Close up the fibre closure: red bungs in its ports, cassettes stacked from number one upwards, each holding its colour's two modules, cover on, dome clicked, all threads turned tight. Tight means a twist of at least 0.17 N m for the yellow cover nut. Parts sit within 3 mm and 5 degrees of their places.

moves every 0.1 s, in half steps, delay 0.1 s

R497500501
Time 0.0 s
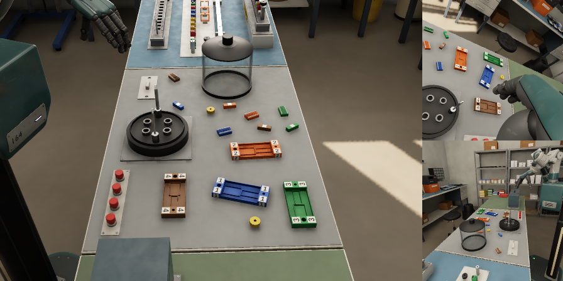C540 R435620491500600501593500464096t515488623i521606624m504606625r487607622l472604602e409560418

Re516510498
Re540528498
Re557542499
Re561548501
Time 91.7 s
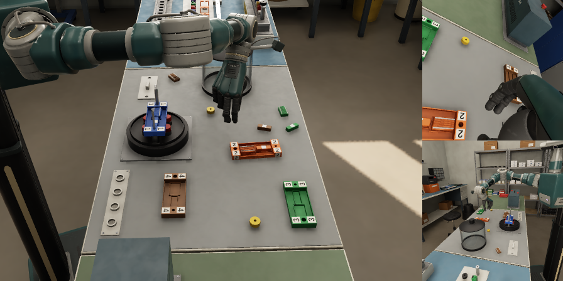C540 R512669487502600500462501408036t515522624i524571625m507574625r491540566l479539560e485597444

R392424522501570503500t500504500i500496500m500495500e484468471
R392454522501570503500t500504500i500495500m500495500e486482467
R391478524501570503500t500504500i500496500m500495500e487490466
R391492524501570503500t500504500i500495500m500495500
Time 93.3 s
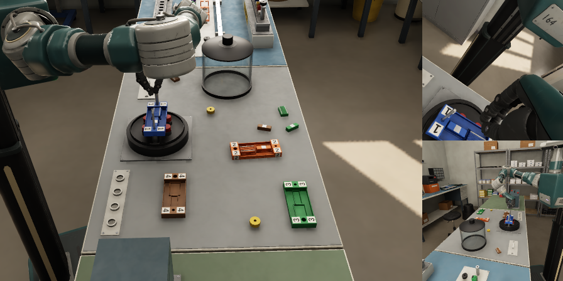C540 R459660498500600499400500499000t515540625i524551626m506551626r491540566l479539560e477591426

Rt501514494i498492497m499493496r500500497l501500497
Rt500505498i499497499m500498499r500500497l501501497
R499498502t500502500i499499500m501500500r500500498l501500498
R511500500500492500500t500494501i501507501m501508501
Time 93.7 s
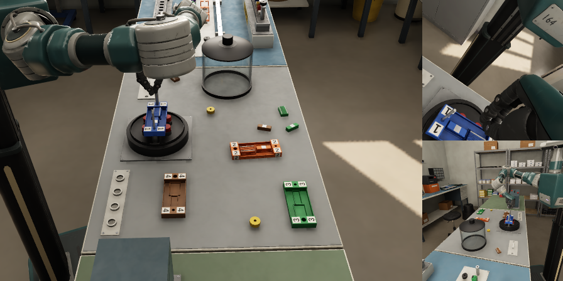C540 R459660498500600499400500499000t515542624i524550626m506549625r490540563l479539557e477591426

R526500496500480500500t500478502i503523502m501523502r500500502l500500502
R552500491500464500500t500466501i503536501m500531501r500501503l500500502
R579500485501448498500t500469500i500529499m499531500
R595500483501436498500i498519497m499519498r500500502l500500502
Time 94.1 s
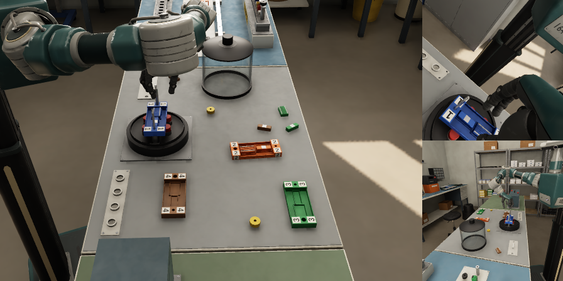C540 R468661496500600500402500480045t515516626i526577628m507576627r490541565l479539558e479591428

R602500482500432500500e516496547
R602504482498430499500t500498499i499504499
R603510480499430497500m500501500
R603532480499430497500
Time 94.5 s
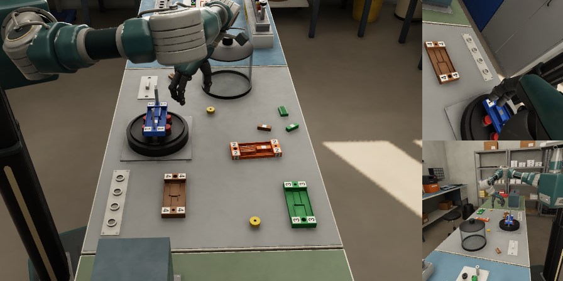C540 R490661492500600500423500436070t515505625i524589625m506589625r490540566l479539560e482591438

R605558481499430497500
R605582481499428497500
R603594480499428497500e514540533
R600596481499432497500e512540532
